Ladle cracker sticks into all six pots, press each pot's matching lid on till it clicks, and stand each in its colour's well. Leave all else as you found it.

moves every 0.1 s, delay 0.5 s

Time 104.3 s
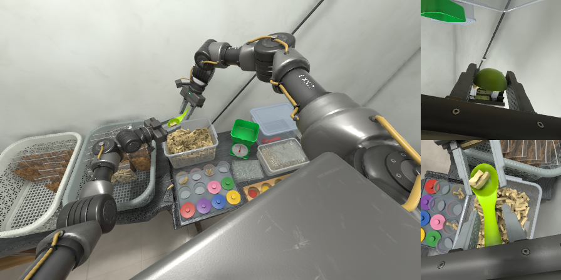C552 R470628386454584471436492576034e545551362 L462632380572521566435486575045e423611274 E470552

hold
R499500500500500500492
hold
hold
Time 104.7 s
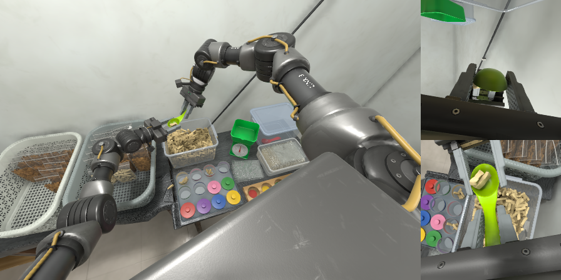C552 R470628386454584471436492576019e545551362 L462632380572521567435486575045e423611274 E470552

L501500499500501500530
hold
hold
hold
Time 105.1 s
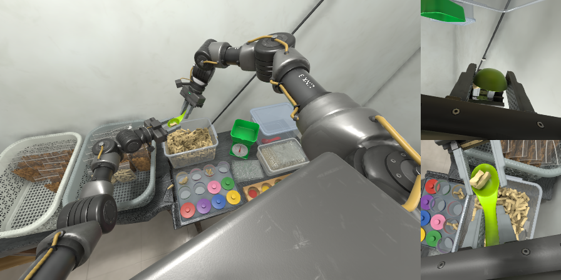C552 R470628386454584470436492576018e545551362 L462632380572521567435486574045e423611274 E470552

hold
hold
L497499498
L493498494
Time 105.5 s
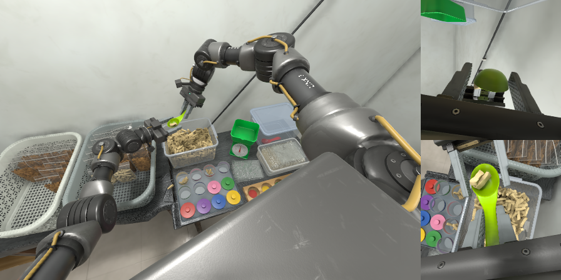C552 R469628386454584471436492576018e545551362 L462632380572521566435486575075e423611274 E470552

L487496488501500500500
L480493480
L473491472504499504500e504522479
L470489467508499508500e504525475
L469488464513499513500e499525471
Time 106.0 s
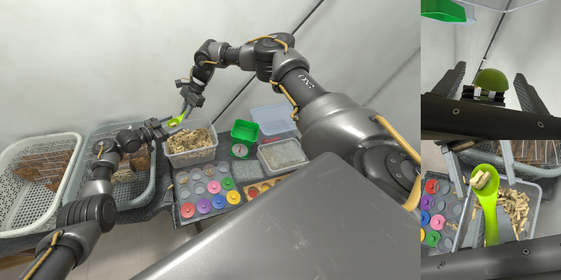C552 R469628386454584471436492576018e545551362 L461632379572521566435486575075e422612273 E470552

L468487462518498517500e490526464
L468485460521498520500e481525457
L469484459521499520500e473521454
L469484458521499520500e473517454
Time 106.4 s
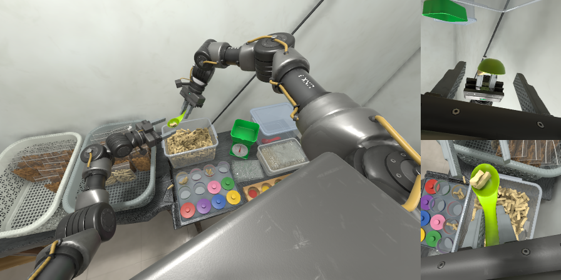C552 R469629386454584470436492576018e545551362 L453629370571521568435481574075e423620265 E470552

L469484458521499521500e471513451
L470483459522498521500e474510451
L470483459522499520500e479508454
L469484459522499520500e485507457
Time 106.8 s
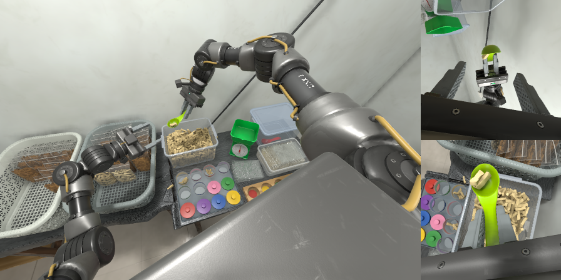C552 R469628386454584470436492576018e545551362 L440623355564520575442449563075e416630249 E470552

L469484459521498521500
L470483459521498520500
L472483461520499519500
L476486468517499516500
